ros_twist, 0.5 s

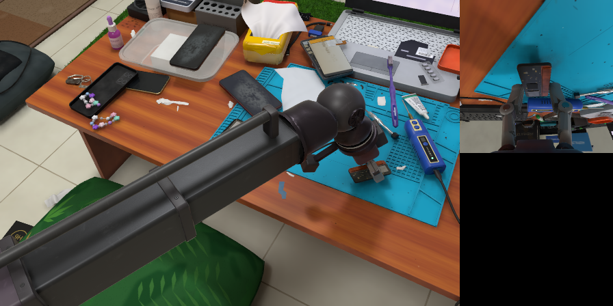R 848 -401 43, 30 -29 -91, 70 71 0, 32. Camera 292 -500 717, 52 39 -76, 52 -85 -8

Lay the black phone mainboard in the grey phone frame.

twist: {linear: {x: -0.003, y: 0.130, z: 0.000}, angular: {x: -0.01, y: 0.01, z: -0.53}}
gripper: {position: 0.022}
